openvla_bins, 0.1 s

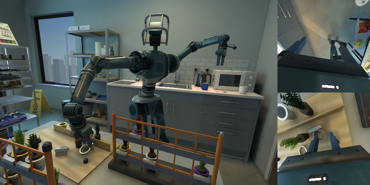R -262 255 692, 10 86 51, 83 21 -51, 36. L 695 -241 1163, -3 98 22, -70 14 -70, 110. Base. Camera 482, 3 -98 -22

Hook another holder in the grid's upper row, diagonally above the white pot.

128 128 128 128 128 128 39 128 128 128 128 128 128 255 128 128 128
